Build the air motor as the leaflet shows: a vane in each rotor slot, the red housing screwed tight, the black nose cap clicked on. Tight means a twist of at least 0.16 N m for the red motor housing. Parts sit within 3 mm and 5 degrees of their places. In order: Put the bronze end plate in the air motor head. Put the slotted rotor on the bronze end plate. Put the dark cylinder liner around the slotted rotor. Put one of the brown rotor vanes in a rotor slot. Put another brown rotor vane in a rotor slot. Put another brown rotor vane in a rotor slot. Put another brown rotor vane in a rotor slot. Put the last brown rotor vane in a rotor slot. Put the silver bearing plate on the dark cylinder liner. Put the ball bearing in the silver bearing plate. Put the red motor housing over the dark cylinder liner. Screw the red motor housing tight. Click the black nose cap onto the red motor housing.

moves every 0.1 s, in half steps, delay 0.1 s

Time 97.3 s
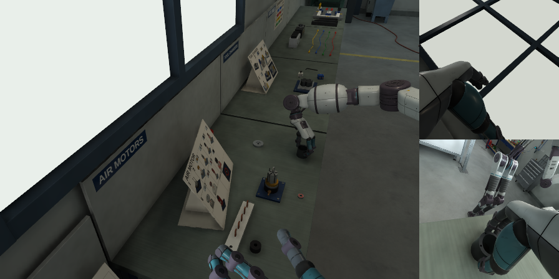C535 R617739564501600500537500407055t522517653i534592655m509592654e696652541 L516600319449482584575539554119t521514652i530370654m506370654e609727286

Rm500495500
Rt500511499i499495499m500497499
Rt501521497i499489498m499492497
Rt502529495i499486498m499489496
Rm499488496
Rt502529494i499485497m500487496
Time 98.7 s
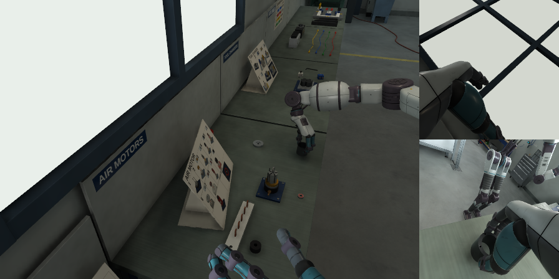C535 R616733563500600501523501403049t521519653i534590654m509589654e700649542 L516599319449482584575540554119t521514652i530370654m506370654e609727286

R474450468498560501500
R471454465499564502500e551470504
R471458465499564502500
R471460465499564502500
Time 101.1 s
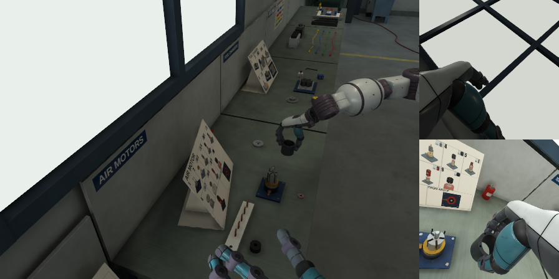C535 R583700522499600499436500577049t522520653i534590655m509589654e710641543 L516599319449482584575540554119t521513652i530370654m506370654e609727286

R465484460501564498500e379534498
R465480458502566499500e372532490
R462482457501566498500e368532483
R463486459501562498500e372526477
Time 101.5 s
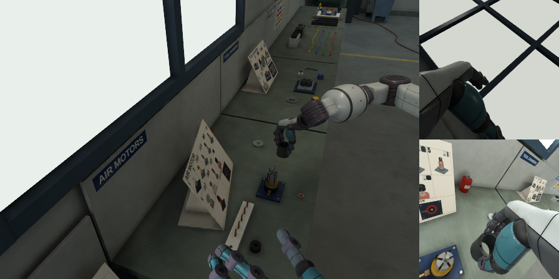C535 R576697514498600500477500597049t522520653i534590655m509589654e685647541 L516599319449482584575539554119t521513652i530370654m506370654e609727287

R468490462501550498500e392502482
R474492468501540498500e413462488
R477492471499536498500e424428489
R474494470500538500500e420414484
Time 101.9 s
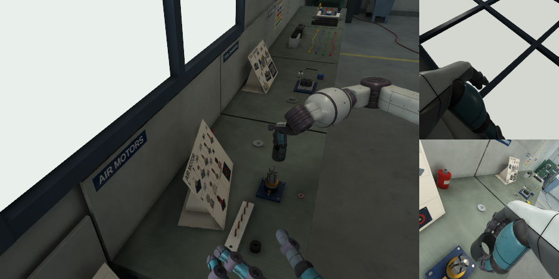C535 R570696507499600500509500600049t522520654i534590655m509589654e667642538 L516599319449482584575539554119t521514652i530370654m506370654e609727286

R471506465499542498500e413422476
R474522470499538498500e424444475
R483530484500528500500e448464480
R494528495500516500500e474484489
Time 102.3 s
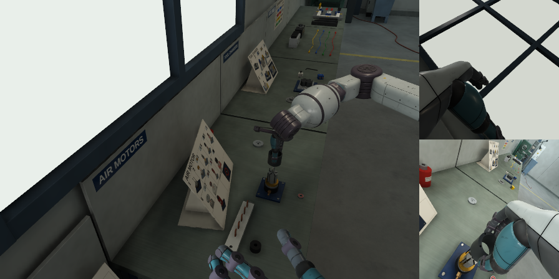C535 R565700501499600501535499594049t522520654i534590655m509589654e652630533 L516600319449482584575539554119t521513652i530370654m506370654e609727287

R500512500500506500500e488494495
hold
R504498499
hold
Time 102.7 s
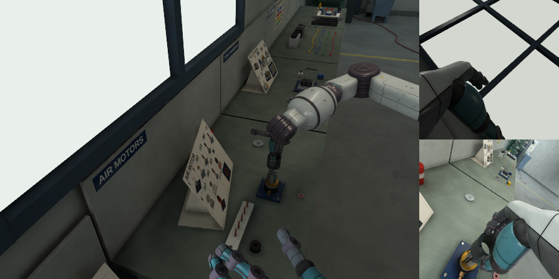C535 R566702501499600501537499593049t522520654i534590655m509589654e651629532 L516599319449482584575539554119t521514652i530370654m506370654e609727286

R501498498
R504502499e502490501
R506502498499498502500e504482501
R506500498e505478503
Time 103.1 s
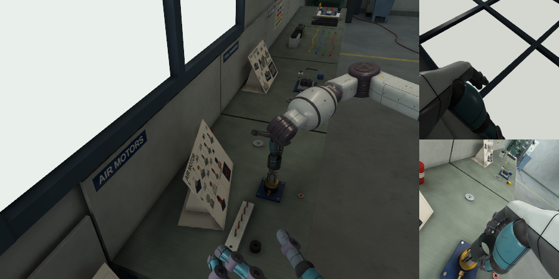C535 R566703501499600501537500593049t522520654i534590655m509589654e652627533 L516600319449482584575539554119t521514652i530370654m506370654e609727286

R505500496e502480501
R503506497e498486501
R499504498501500502500e498482499
R500510500e495484497
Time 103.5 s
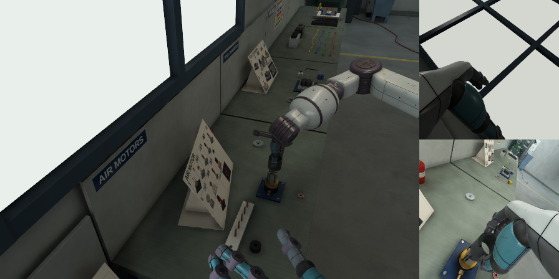C535 R567704500498600500536500593049t522520654i534590655m509589654e651624533 L516600319449482584575539554119t521514652i530370654m506370654e609727286

R500508500e497488497
R500506500e498496499
R502508499
R502510499
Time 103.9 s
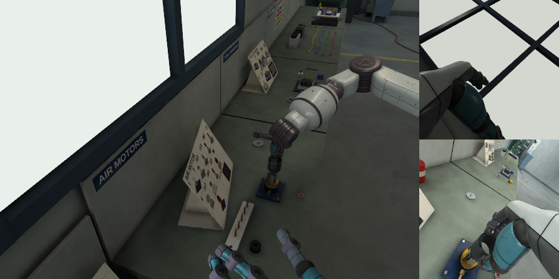C535 R567707500498600501537500593049t522520654i534590655m509589654e651623532 L516600319449483584575539554119t521514652i530370654m506370654e609727286

R500506500
R500506500
R499508498
R499508498
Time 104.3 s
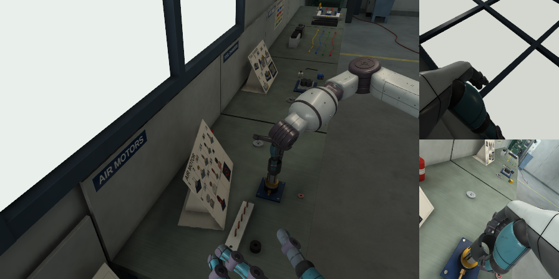C535 R567709500498600501537500593049t522520654i534590655m509589654e650624532 L516600319449482584575539554119t521514652i530370654m506370654e609727286

R500506500
R500506500t504528494i497484496
R500504500
R500504500
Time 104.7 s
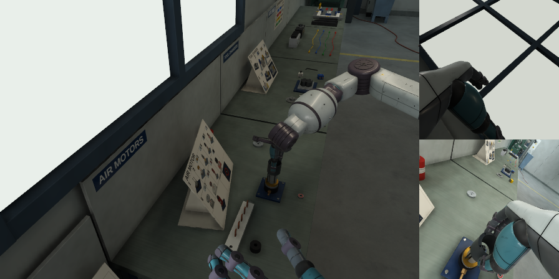C535 R567710500498600501536500593049t523519654i533590654m509589654e650625532 L516600319449482584575539554119t521513652i530370654m506370654e609727286

R502502499
R502502499
R502504499t501529494
R500504500
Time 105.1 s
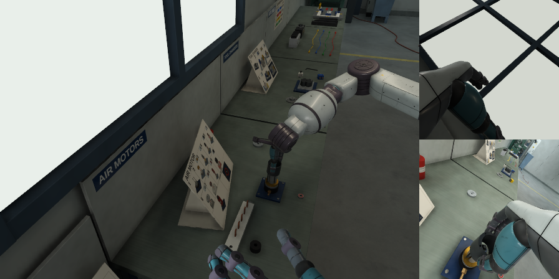C535 R567711500498600501536500593049t523519653i533590654m509588654e650625532 L516600319449482584575539554119t521514652i530370654m506370654e609727286

R500506500
R500504500
R500506500
R502506499
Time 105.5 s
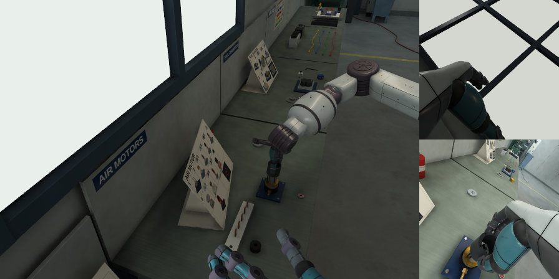C535 R567713500498600501536500593049t523519653i533590654m509589655e650626532 L516600319449482584575539554119t521514652i530370654m506370654e609727286

R502510499
R500510500
R500512500
R500512500
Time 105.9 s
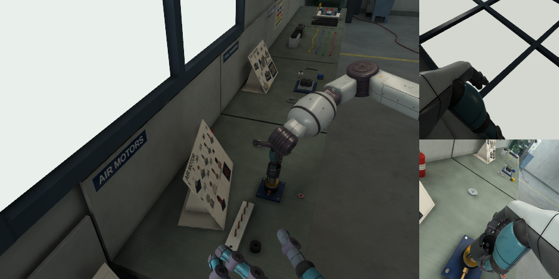C535 R567715500498600501536500593049t522520653i533590654m509589655e650627532 L516600319449482584575539554119t521514652i530370654m506370654e609727286

R502512499e497500497
R501512498e498500499
R501510498e498502499
R504514499e498508499
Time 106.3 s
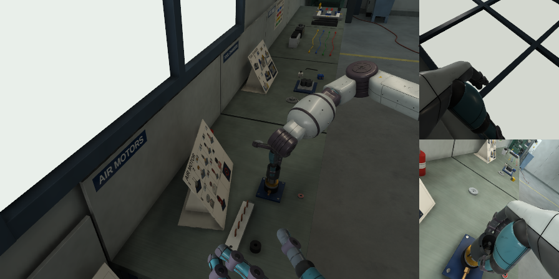C535 R566718500498600501536500593049t522520653i533590654m509589655e649628531 L516600319449483584575539553119t521514652i530370654m506370654e609727286

R500494500500500500500
R501492498
Rt501528494i499485497
hold
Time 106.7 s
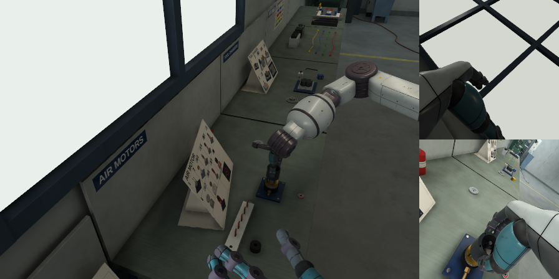C535 R566717500498600501536500593049t522520653i533590654m509589655e649628531 L516600319449482584575539554119t521514652i530370654m506370654e609727286

hold
R502496499
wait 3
R502500499
R502504499
R502508499
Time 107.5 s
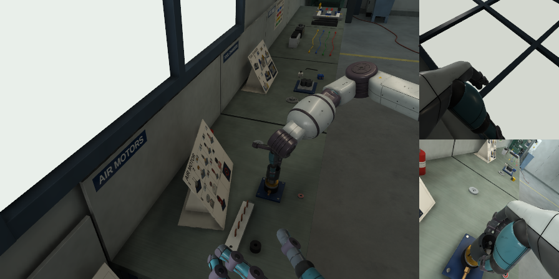C535 R566718500498600501536500593049t522520653i534590655m509589655e649628531 L516600319449482584575539554119t521514652i530370654m506370654e609727286

R502512499
R502512499
R504510499
R504510499
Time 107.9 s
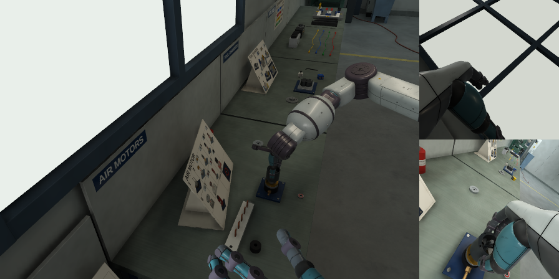C535 R566720500498600501536500593049t522520653i534590655m509589655e649630531 L516600319449482584575539554119t521513652i530370654m506370654e609727286

R504510499
R504512499 L502500499
R504510499
R504510499
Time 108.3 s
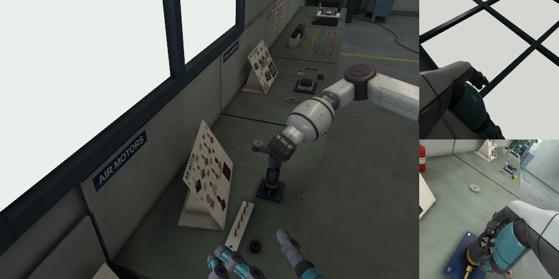C535 R566723500498600501536500593049t522520653i534590655m509589655e649631531 L516600319449482584575539554119t521513652i530370654m506370654e610727286

R504508499
R504506499
hold
hold
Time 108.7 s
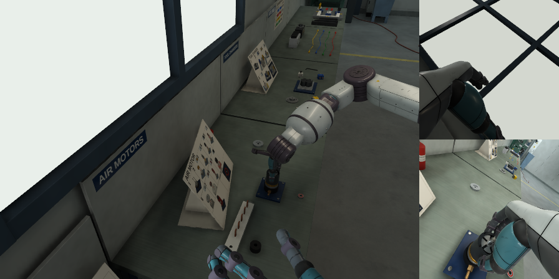C535 R566725500498600501536500593049t522520653i534590655m509589655e648632531 L516600319449482584575539554119t521514652i530370654m506370654e609727287

R502496499
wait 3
Rt500527495m500489497
R502500499t500513499i499493499m500495499
Rt500499500i500501500m500499500
Rm500501500
Ri500501500
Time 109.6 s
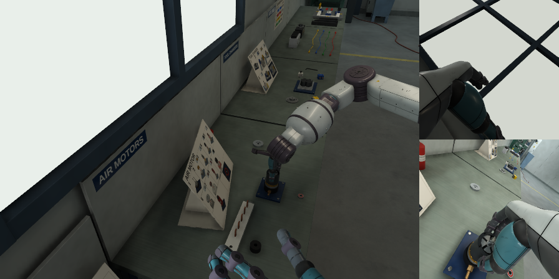C535 R567725500498600501536500593053t523517654i534592655m510590655e648632531 L516600319449482584575539554119t521514652i530370654m506370654e610727287

Rt499500500i500501500m500501500
Rt500499500i500501500m500502500
Rt500496500i500506500m500506500
Rt499493500i500509500m500511500
Rt499495500m500510500
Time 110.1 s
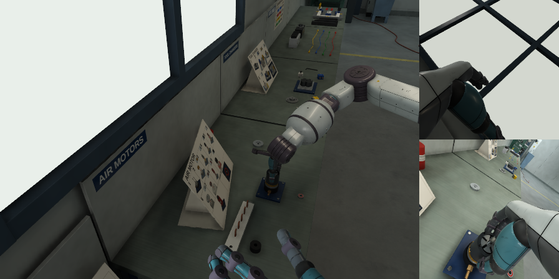C535 R567725500498600501536500593063t522514654i534598655m510596655e648632531 L516600319449482584575539554119t521513652i530370654m506370654e609727287

Rt499499500i499505500
Rt500502500
hold
hold
R500482500
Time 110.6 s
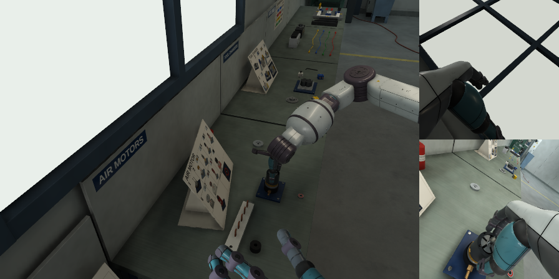C535 R567725500498600501536500593068t522513654i533602655m510602655e648632531 L516600319449482584575539554119t521513652i530370654m506370654e609727287

R502466499
R502454499
R502456499
R500456500e505476503
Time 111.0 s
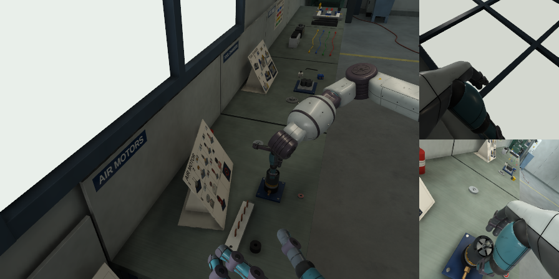C535 R567716500497600501536500593068t522513654i533602655m510602655e650629532 L516600319449482584575539554119t521513652i530370654m506370654e609727286

R500460500
R500474500
hold
hold
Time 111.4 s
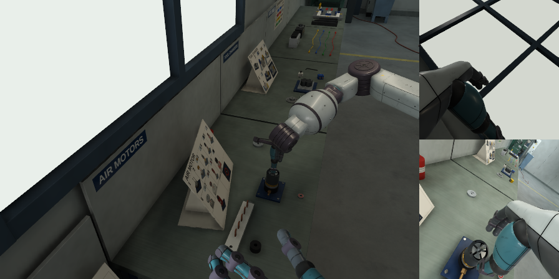C535 R567711500498600501536500593068t522513654i533602655m510602655e651626532 L516600319449482584575539554119t521514652i530370654m506370654e610727287

hold
Ri500501500m499499499
Rt499494500i497508501m498486495
Rt499484501i493515501m498464475
Rt500479499i493521499m499457453
Rt501480498i493517498m500470448
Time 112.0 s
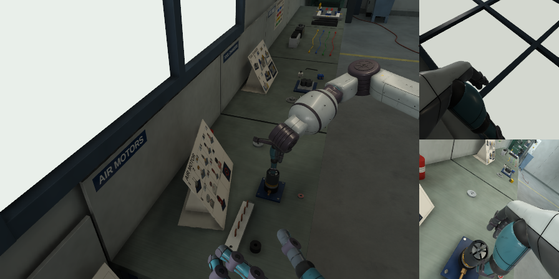C535 R567711500498600501536500593072t521502654i529615656m508574639e651626532 L516600319449482584575539554119t521514652i530370654m506370654e609727287

Ri494511497m501488470
Rm501497489
Rm501500494
Rt500499500
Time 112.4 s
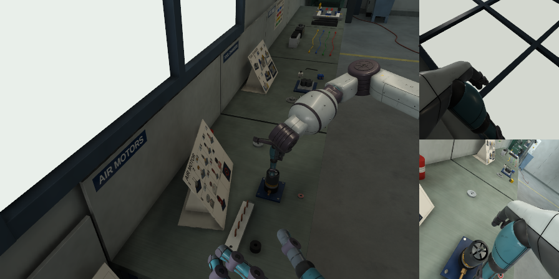C535 R567711500498600501536500593084t522487652i522629653m508554598e651626532 L516600319449482584575539554119t521513652i530370654m506370654e609727287

hold
hold
hold
R491486492500486500500t500504501i500492502
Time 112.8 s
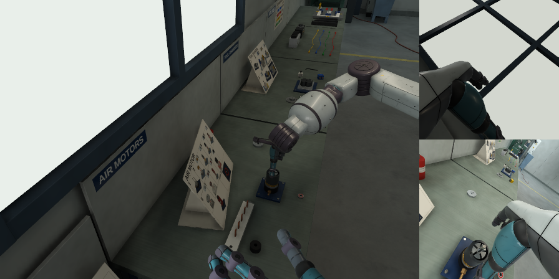C535 R567711500498600501536500593085t522486652i521629653m509555593e651626532 L516600319449482584575539554119t521514652i530370654m506370654e609727287

R482474482502470499500t500507502i500489502
R471474471502456499500t500510501i500487501
R466486462504448499500t500511501i500489500e488478493
R463494459504444499500t500510500i500490500e488480493
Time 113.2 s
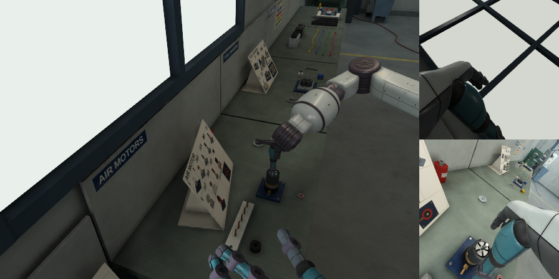C535 R562707495498600501509499600068t522496654i522614655m509555593e649622531 L516600319449482584575539554119t521514652i530370654m506370654e610727287

R461498461504444501500i500490500e495484497
R464504463502442501500t499503498i500489500e502492499
R464504465502442501500t499505499i500489500e505492503
R466504464503442503500t500508500i500489500e509494503
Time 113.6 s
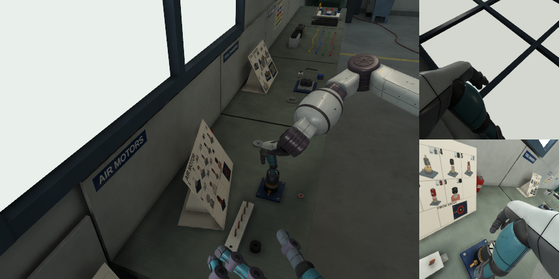C535 R554707487498600504468496595053t521504653i522601655m509555593e648619531 L516600319449482584575540554119t521513652i530370654m506370654e609727287

R466508462503442503500t500510500i500489500e510498505
R464508463501444504500t500511500i501489500e512498505
R466512462501446504500t500511500i501489500e510502505
R467508466501450504500t500511500i501489500e510502505
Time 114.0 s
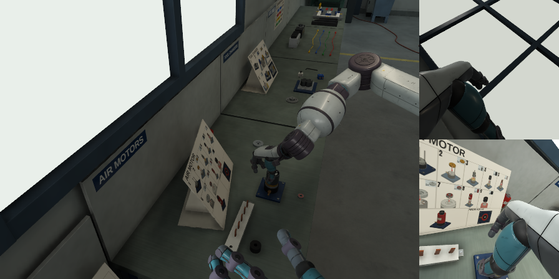C535 R547708479495600504433493574034t521517653i522587655m509555593e649619531 L516600319449482584575539554119t521513652i530370654m506370654e610727287

R469512467501456502500t500511500i501495500e505504503
R473510473499464502500t500510500i501495500e502504501
R476508476499474504500t500511500e500502500
R487508485499486502500t500511500
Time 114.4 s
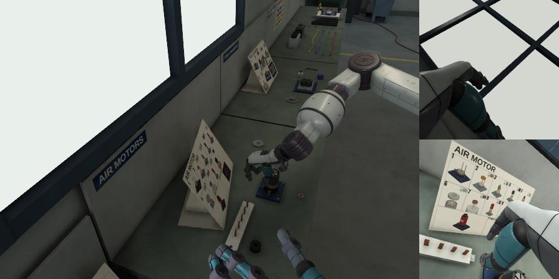C535 R541710473493600504416492554017t521529653i524579655m509555593e648619531 L516600319449482584575539554119t521514652i530370654m506370654e610727287

R494500493499494502500t500502499i500496499
Rt501509498i502488497m500500497
Rt500501500i500501500m499500500
Rt500502501i499504501m500500501
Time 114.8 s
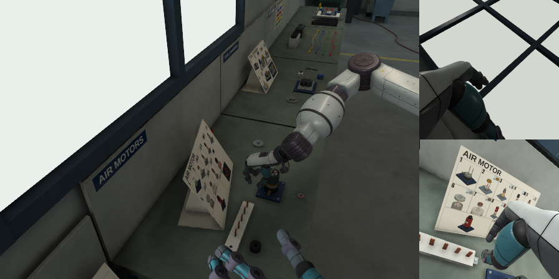C535 R540710472492600503415491552005t522538652i525572653m509555591e649619531 L516600319449482584575539554119t521514652i530370654m506370654e610727287

R500504500t500501500i500502501m500500501
R492526502t499499501i499502501m500500501
R486552502500502500500t500501500
R482572503498504501500e474536489
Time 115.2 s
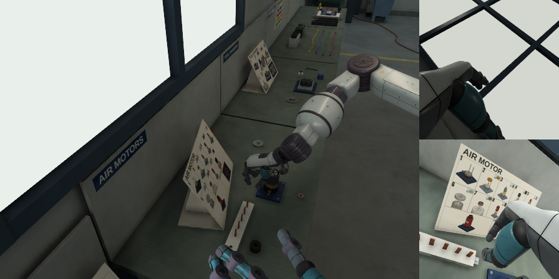C535 R539716472492600503415492552009t521537653i523577655m508555593e647623530 L516600319449482584575539554119t521514652i530370654m506370654e610727287

R482574503498504501500t500501500i500501500e473536487
R487568504e478536488
R492560500500502500500e483534491
R498548501e488528493
